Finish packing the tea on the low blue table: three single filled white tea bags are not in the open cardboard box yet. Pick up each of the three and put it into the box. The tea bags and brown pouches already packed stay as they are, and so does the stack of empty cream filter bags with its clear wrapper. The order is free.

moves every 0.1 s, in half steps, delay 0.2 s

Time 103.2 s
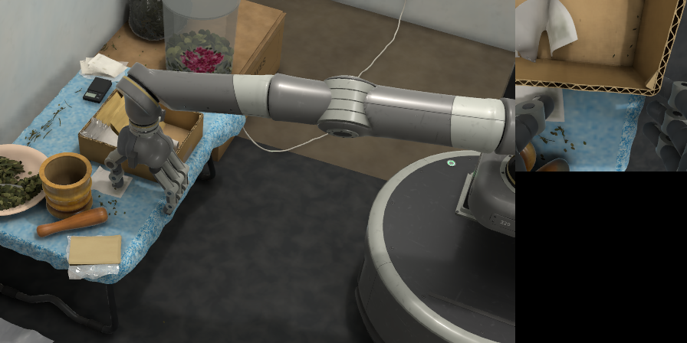C545 R462840571500600500595500468107t500434676i530565678m500564678r470564678e555757550

hold
Rt500499500
hold
R492506503
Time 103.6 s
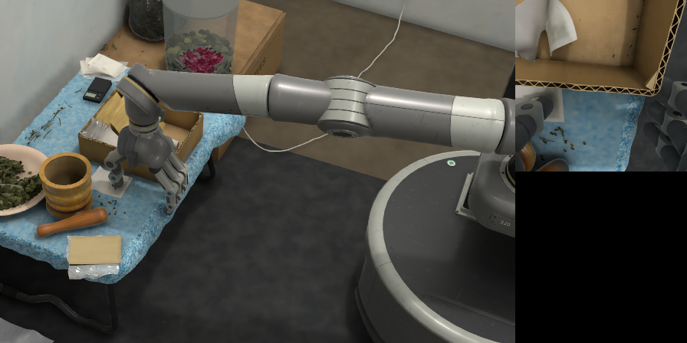C545 R462840571500600500595500468108t500433675i530565678m500564678r470564678e555758550

hold
R493508502
hold
Rt500500501
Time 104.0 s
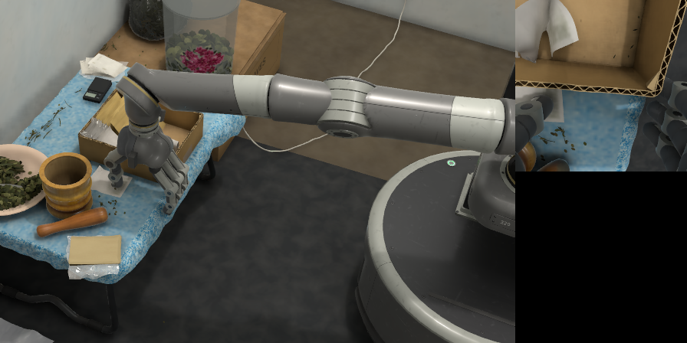C545 R462840571500600500595500468108t500433675i530565678m500564678r470564678e555758550

hold
hold
hold
hold
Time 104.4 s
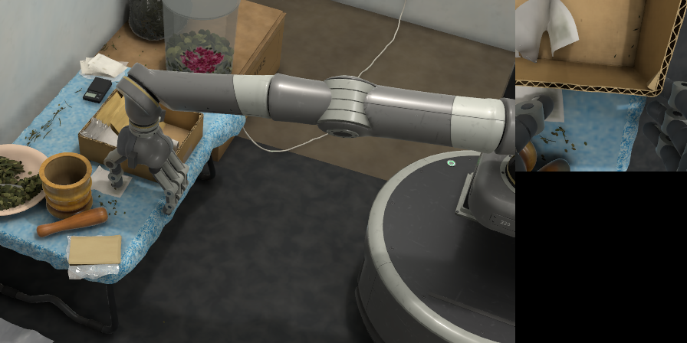C545 R461840571499600500595501468108t500433676i530565678m500564678r470564678e555757550

hold
R494510500
R494512500
hold
